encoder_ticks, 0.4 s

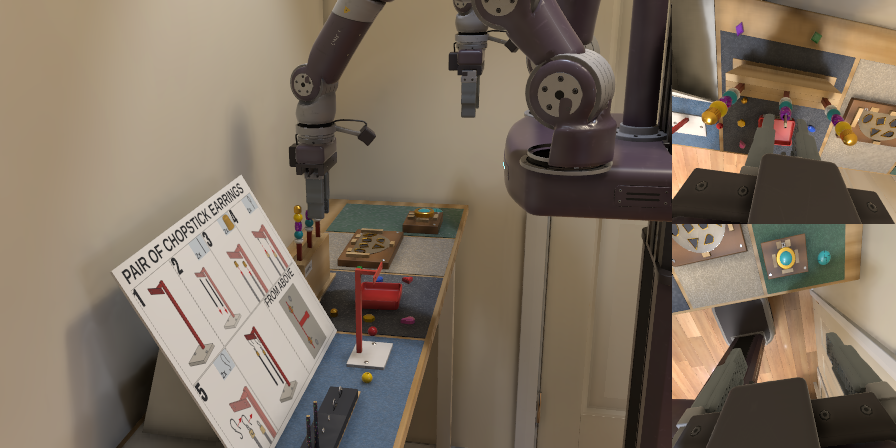R joints 40 -10 24 131 -1 35 -39, 239 -337 1082, -1 0 -100, 0 -100 0, 94. L joints -17 35 21 89 0 35 17, 470 63 969, 0 0 -100, -1 -100 0, 23. Torso joints 782. Base. Camera 117 1372 1389, 23 -92 -31, -97 -23 -2
2498,1938,2319,3533,2041,2449,1604,94,1853,2450,2284,3058,2047,2447,2238,23,782,0,0,2048

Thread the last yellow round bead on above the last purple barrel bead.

2496,1939,2319,3532,2041,2450,1606,94,1892,2307,2292,3176,2061,2460,2084,34,782,0,0,2048
